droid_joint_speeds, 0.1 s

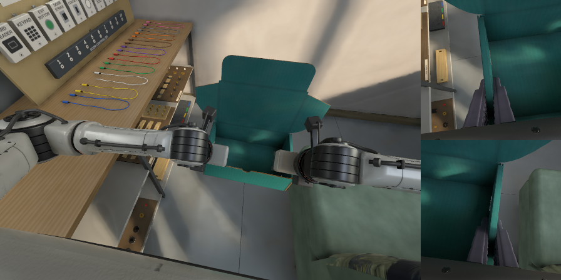R joints 74 45 -97 127 40 -82 91, 449 -162 78, 49 -2 -87, -5 -100 0, 9. L joints 62 30 -86 121 34 -91 85, 450 74 74, 50 -3 -86, -4 -100 1, 9. Torso joints 392. Base. Head 10 52. Camera 142 13 554, 61 11 -79, 17 -98 0

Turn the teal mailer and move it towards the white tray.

[0.00, 0.00, 0.00, 0.00, 0.00, 0.00, 0.00, 1.00, 0.00, 0.00, 0.00, 0.00, 0.00, 0.00, 0.00, 0.97, 0.000, -0.030, 0.000, 0.00, 0.00, 0.00]
